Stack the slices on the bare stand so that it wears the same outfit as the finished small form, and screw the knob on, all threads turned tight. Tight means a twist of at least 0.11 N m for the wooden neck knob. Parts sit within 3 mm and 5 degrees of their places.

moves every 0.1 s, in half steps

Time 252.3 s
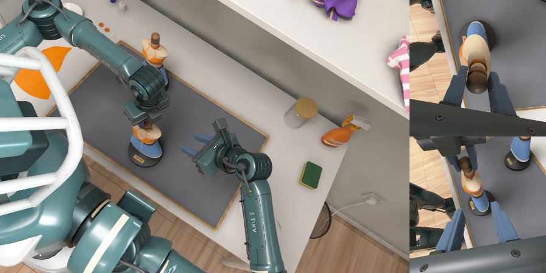C566 R526682318447571546566500575038e560654217 L497700336500600500579500561030e435653379

L500500500500500500495
hold
L500500500500500500495
hold
L500500500500508500500
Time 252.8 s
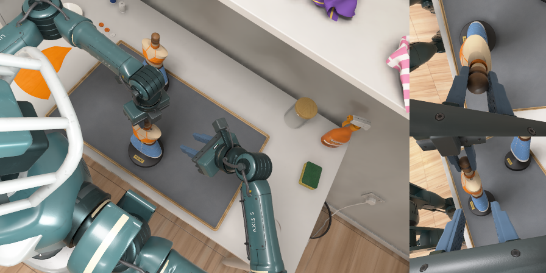C566 R526682318447571546566500575038e560654217 L497700336500600500579500561026e435653379

L500500500500546500500
L500500500500586500500
L500500500500608500500
L500500500500612500500
L500500500500612500500
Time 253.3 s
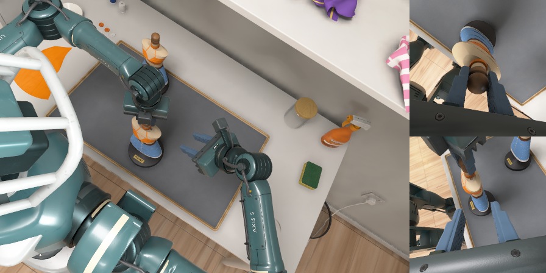C566 R526682318447571546566500575038e560654217 L497700336500600501598500482026e435653379

L500500500500612500500
L500500500500612500500
L500500500500612500500
L500500500500612500500
L498500501500612500500
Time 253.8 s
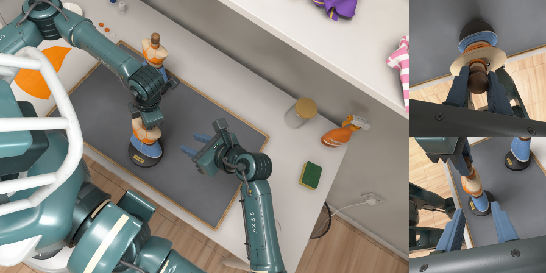C566 R526682318447571546566500575038e560654217 L497700336500600500536500407026e435654379

L498500501500612500500
L500500500500612500500
L500500500500612500500
L500500500500612500500
L500500500500612500500
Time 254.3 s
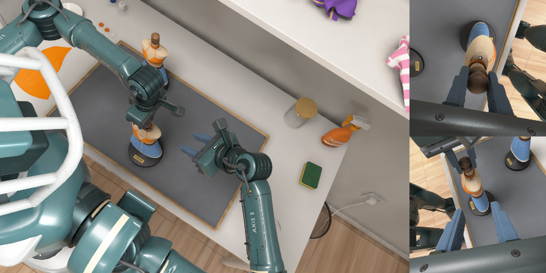C566 R526682318447571546566500575038e560654217 L497700336500600500438500421026e435654379

L500500500500606500500
L500500500500580500500
L500500500500554500500
L500500500500540500500
L500500500500538500500
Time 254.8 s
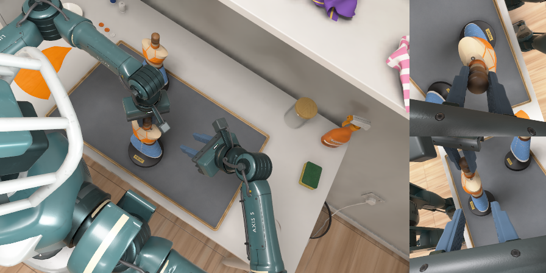C566 R526682318447571546566500575038e560654217 L497700336500600500404500471026e435654379

L500500500500538500500
L500500500500542500500
L500500500500566500500
L500500500500594500500
L500500500500608500500
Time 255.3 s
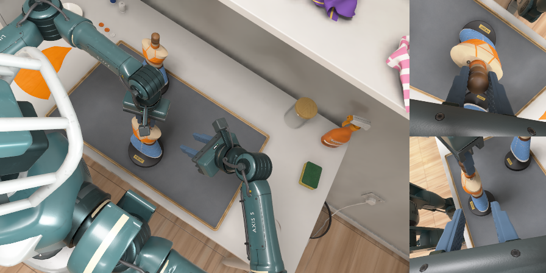C566 R526682318447571546566500575038e560654217 L497700336500600500405500532026e435654379

L500500500500612500500
L500500500500612500500
L500500500500612500500
L500500500500612500500
L502500499500612500500
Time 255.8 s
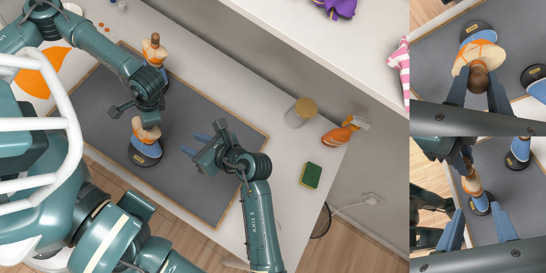C566 R526682318447571546566500575038e560654217 L497700336500600500479500598026e435654379

L502500499500612500500
L502500499500604500500
L502500499500566500500
L502500499499526498500
hold
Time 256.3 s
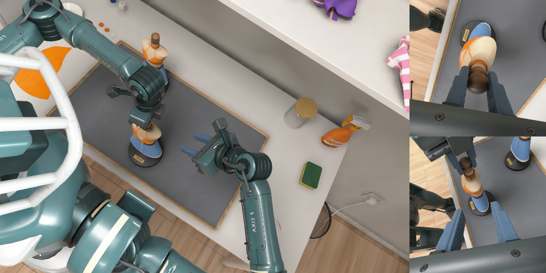C566 R525682318447571546566500575038e560654217 L497700336500600500538500592026e435654379

hold
L502500499500492500510
L502500499500480500509
L500500500500446500500
L498500501500412500500e500504500
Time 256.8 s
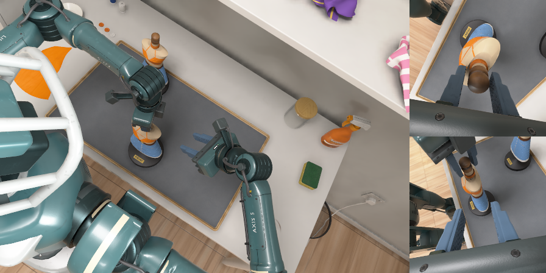C566 R526682318447571546566500575038e560654217 L497700336500600500512500599035e436654379

L498500501500394500500
L500500500500390500500
L500500500500388500500
L500500500500388500500
L500500500500390500500
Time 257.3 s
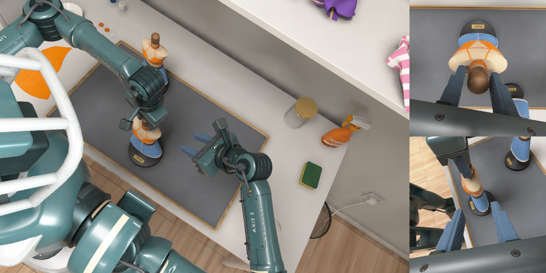C566 R526682318447571547566500575038e560654217 L497700336500600500422500562035e435654379

L500500500500390500500
L500500500500390500500
L500500500500388500500
L500500500500388500500e501506502
L500500500500390500500
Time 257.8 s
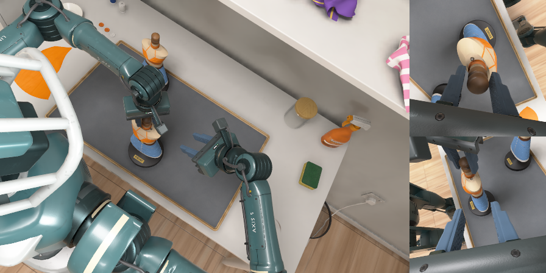C566 R526682318447571546566500575038e560654217 L497700336500600500406500466035e435654379

L500500500500390500500
L500500500500390500500
L500500500500388500500
L500500500500388500500
L500500500500390500500
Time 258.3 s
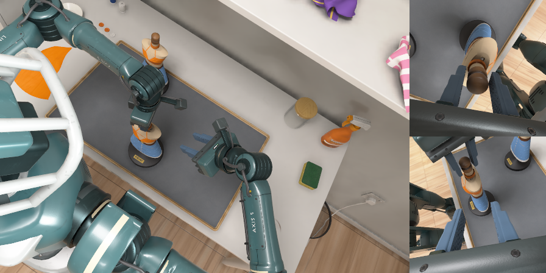C566 R526682318447571546566500575038e560654217 L497700336500600500480500402035e435654379

L500500500500390500500
L500500500500388500500
L500500500500390500500
L500500500500390500500e501504502
L500500500500388500500
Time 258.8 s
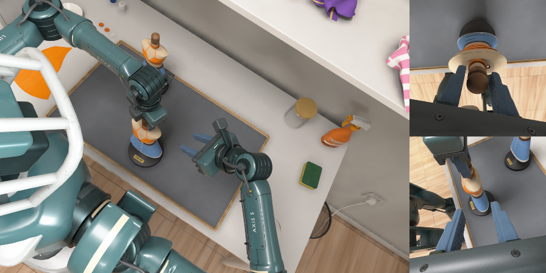C566 R526682318447571546566500575038e560654217 L497700336500600500573500431035e435654379

L500500500500388500500
L500500500501390502500
L500500500500390500500
L500500500500390500500
L500500500500390500500
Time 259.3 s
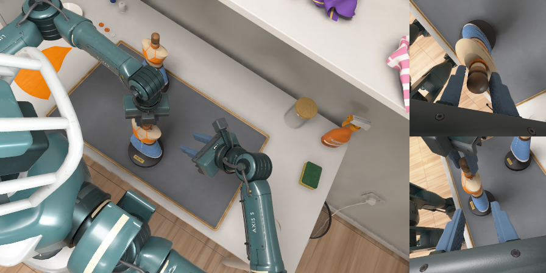C566 R525682318447571546566500575038e560654217 L497700336500600500597500526035e435654379

L500500500500396500500
L500500500500434500500
hold
hold
L500500500500500500500
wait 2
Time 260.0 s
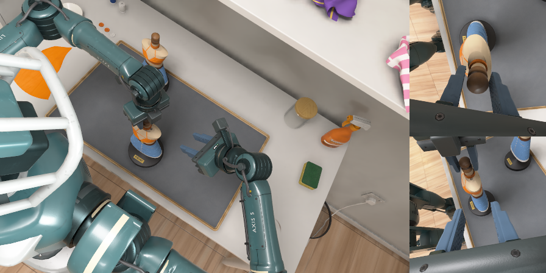C566 R526682318447571546566500575038e560654217 L497700336500600500579500561035e435653379

L500500500500500500495
hold
L500500500500500500495
hold
L500500500500500500495
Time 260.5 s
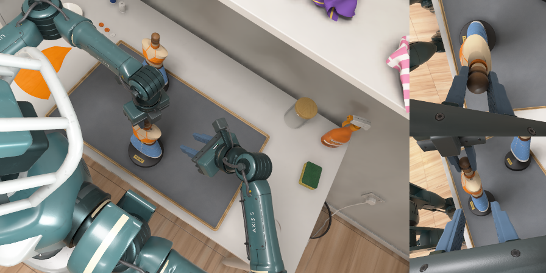C566 R526682318447571546566500575038e560654217 L497700336500600500579500561026e435653379

hold
L500500500500508500500
L500500500500546500500
L500500500500588500500
L500500500500608500500
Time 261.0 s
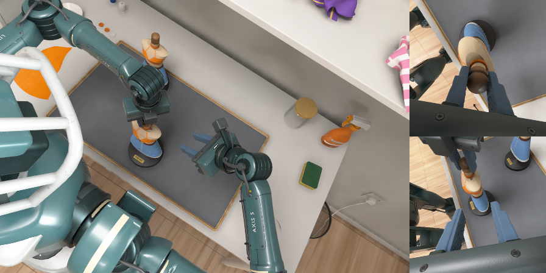C566 R526682318447571546566500575038e560654217 L497700336500600500597500523026e435653379

L500500500500610500500
L500500500500612500500
L500500500500612500500
L500500500500612500500
L500500500500612500500
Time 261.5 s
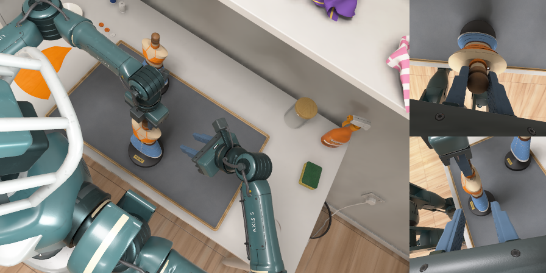C566 R526682318447571546566500575038e560654217 L497700336500600500570500429026e435654379

L500500500500612500500
L500500500500612500500
L500500500500612500500
L500500500500612500500
L500500500500612500500
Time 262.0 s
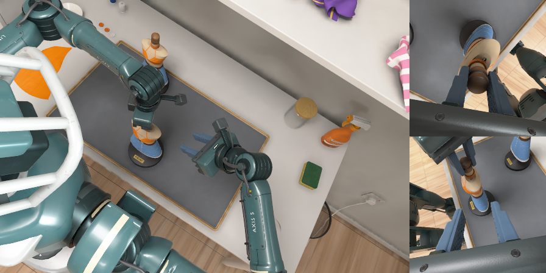C566 R526682318447571546566500575038e560654217 L497700336500600500475500403026e435654379

L500500500500612500500
L500500500500612500500
L500500500500612500500
L500500500500612500500
L500500500500612500500
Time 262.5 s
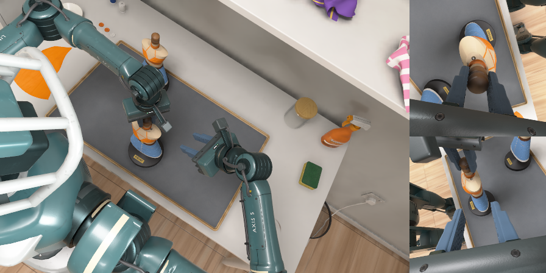C566 R526682318447571546566500575038e560654217 L497700336500600500404500472026e435654379

L500500500500612500500
L500500500500610500500
L500500500500612500500
L500500500500612500500
L500500500500612500500
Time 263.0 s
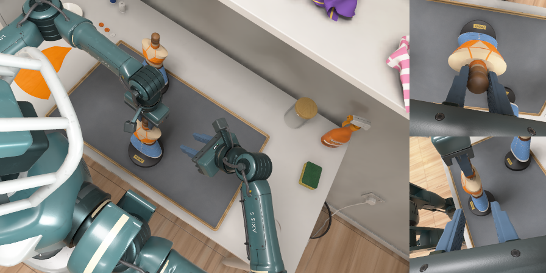C566 R526682318447571546566500575038e560654217 L497700336500600500426500567026e435654379

L500500500500612500500
L500500500500612500500
L500500500500612500500
L500500500500612500500
L500500500500604500500
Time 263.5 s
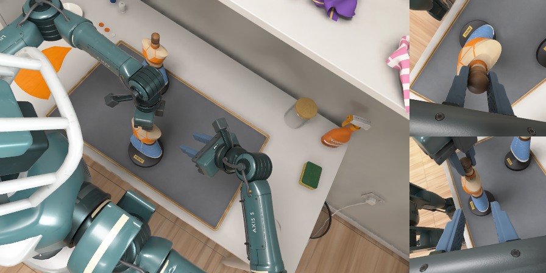C566 R526682318447571546566500575038e560654217 L497700336500600500519500598026e435654379

L500500500500566500500
hold
L500500500500504500500
hold
L500500500500500500510
L500500500500494500509
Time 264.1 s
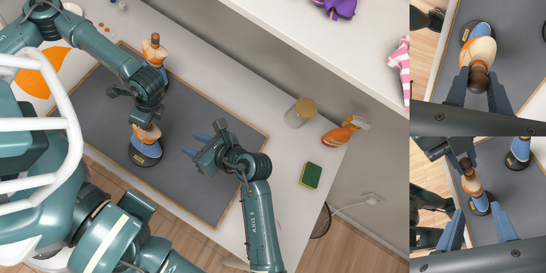C566 R526682318447571546566500575038e560654217 L497700336500600500538500593029e435654379

L500500500500482500500
L500500500500452500500
L500500500500420500500e502506499
L500500500500404500500
L500500500500402500500
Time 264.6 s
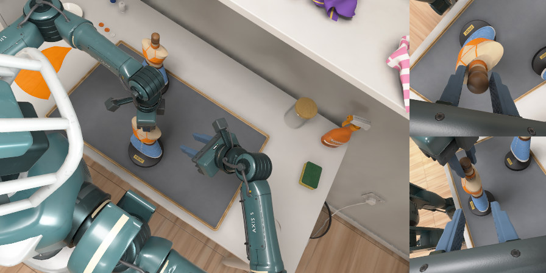C566 R526682318447571546566500575038e560654217 L497701336500600500487500599035e435655379

L500500500500402500500
L500500500500400500500
L500500500500400500500
L500500500500402500500
L500500500500402500500
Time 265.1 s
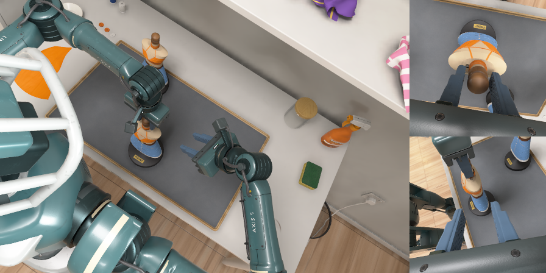C566 R526682318447571547566500575038e560654217 L497700336500600500414500550035e436655379

L500500500500402500500
L500500500500400500500
L500500500500400500500
L500500500500402500500
Re500498500 L500500500500402500500e498508501
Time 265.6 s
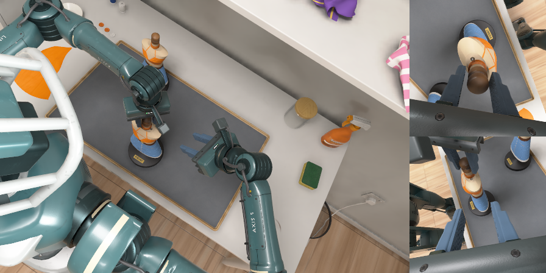C566 R526682318447571546566500575038e560654217 L497700336500600500407500463035e436654379

L500500500500402500500
L498500501500408500500
L498502501500442500500
L500500500500478500500
hold
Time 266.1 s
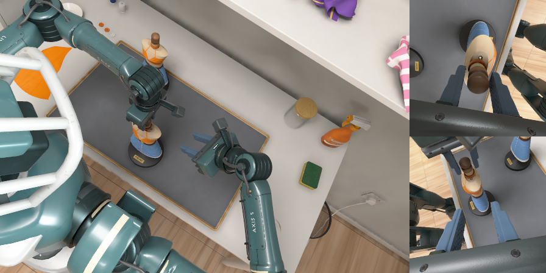C566 R525682318447571546566500575038e560654217 L497701336500600500447500415035e435655379

hold
L500500500500500500495
hold
hold
L500500500500500500495
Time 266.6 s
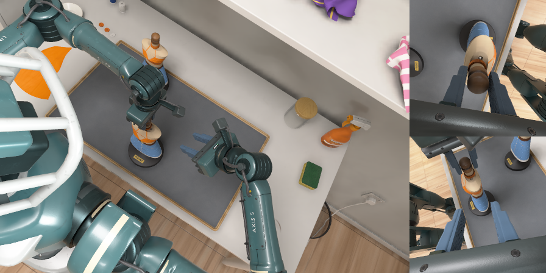C566 R526682318447571546566500575038e560654217 L497700336500600500447500415030e435655379

hold
L500500500502500499495
hold
L500500500500500500500
L500500500500508500500
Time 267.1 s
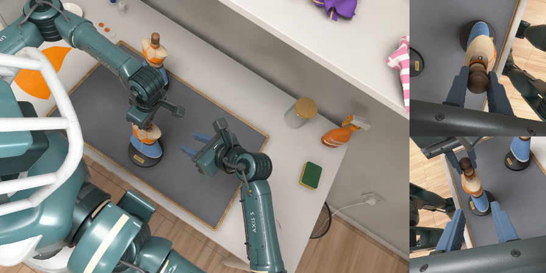C566 R526682318447571546566500575038e560654217 L497700336500600500447500415026e435655379

L500500500500542500500
L500500500500578500500
L500500500500596500500
L500500500500600500500
L500500500500600500500
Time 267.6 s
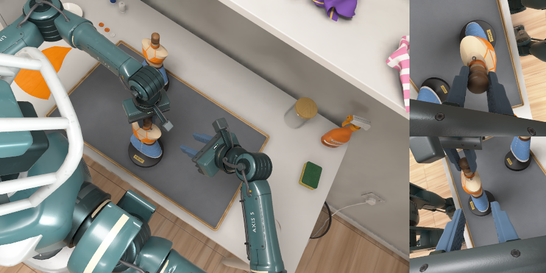C566 R526682318447571546566500575038e560654217 L497700336500600500406500466026e435655379

L500500500500602500500
L500500500500602500500
L500500500500598500500
L500500500500578500500
L500500500500558500500
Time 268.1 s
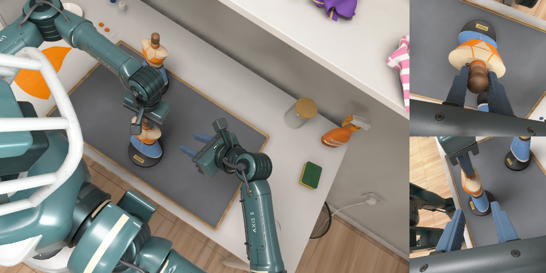C566 R526682318447571546566500575038e560654217 L497701336500600500413500550026e435655379

L500500500500550500500
L500500500500548500500
L500500500500546500500
L500500500500546500500
L500500500500548500500
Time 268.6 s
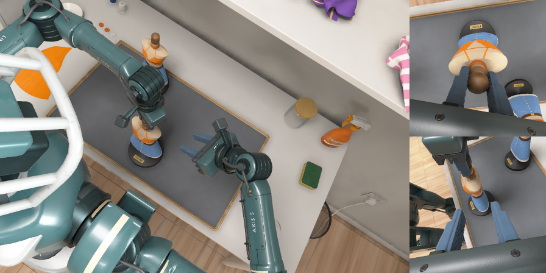C566 R526682318447571546566500575038e560654217 L497701336500600500442500582026e435655379

L500500500500546500500
L500500500500530500500
hold
hold
L500500500500500500524
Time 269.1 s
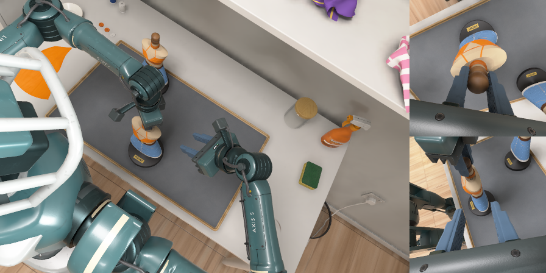C566 R526682318447571546566500575038e560654217 L497701336500600500461500592026e435655379

hold
hold
hold
hold
hold
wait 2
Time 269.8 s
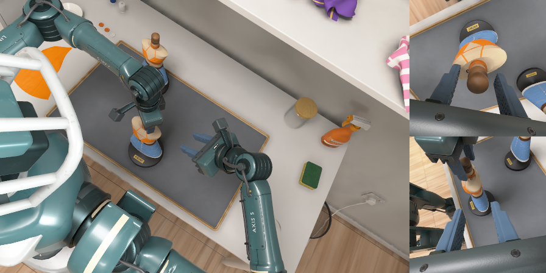C566 R526682318447571546566500575038e560654217 L497701336500600500461500592050e435655379

L500470500
L498438501
L487424502e491440501
L471428504e474436509
L448448511e457456519
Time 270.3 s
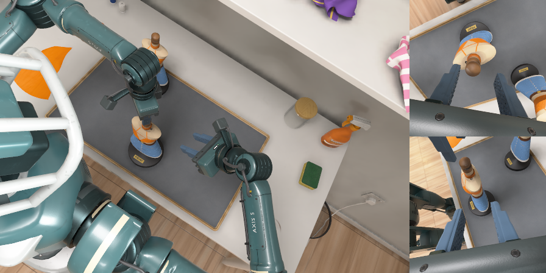C566 R526682317447571546566500575038e560654217 L493685337500600500461500592050e433644380

L432472515e437462526
L433486514e439474525
L448492511e453486517
L474496504e479498508
Le494498502
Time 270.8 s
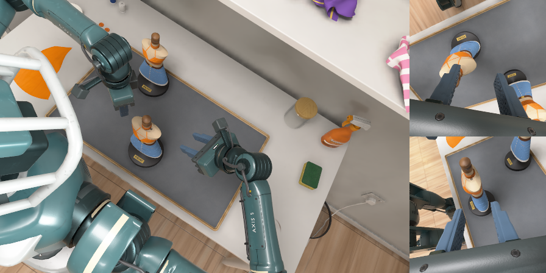C566 R525682318447571547566500575038e560654217 L480682340500600500461500592050e420639385

L500500500
hold
hold
hold
hold
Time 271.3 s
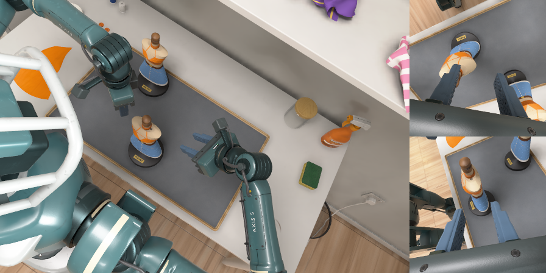C566 R526682318447571546566500575038e560654217 L480682340500600500461500592050e420639385

hold
hold
hold
hold
hold
